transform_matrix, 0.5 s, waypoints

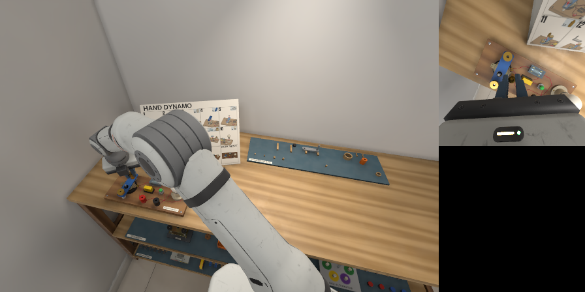R 376 608 114, 18 10 -98, 53 -85 1, 14. Base. Camera 3 169 730, 69 16 -71, 23 -97 0
matrix: 0.827 0.534 0.176 0.376 0.524 -0.846 0.103 0.608 0.204 0.007 -0.979 0.114; gripper: 0.014
base: 0.000 0.000 0.000

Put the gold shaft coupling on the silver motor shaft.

matrix: 0.814 0.556 0.166 0.356 0.545 -0.831 0.112 0.639 0.201 0.000 -0.980 0.090; gripper: 0.000
